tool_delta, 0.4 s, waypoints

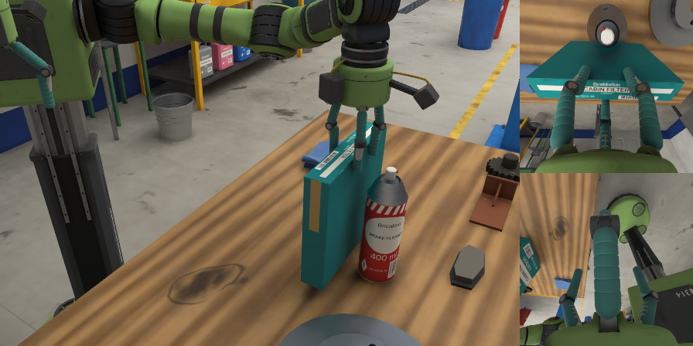R -345 245 574, 0 100 0, -98 0 -20, 102. L 141 349 634, 0 100 -1, -6 -1 -100, 57. Camera 566, -1 52 86, 100 2 0

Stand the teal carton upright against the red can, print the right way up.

R500500500500500500501 L508504506501500500490
